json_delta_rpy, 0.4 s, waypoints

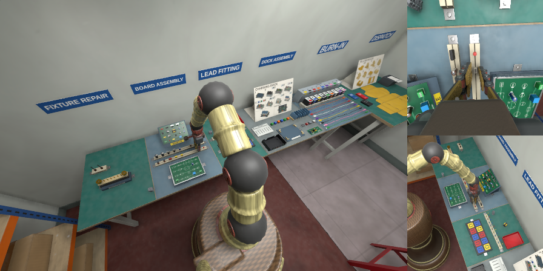R 578 -54 837, -1 -1 -100, -100 5 1, 17. Base. Camera 47 159 1742, 55 -26 -79, -43 -90 0

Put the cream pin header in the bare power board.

{"arm": {"position": {"x": -0.7, "y": 0.0, "z": -0.6}, "grip": 0.05}, "base": {"forward": -0.1, "left": 0.0, "turn_left": 0.0}}
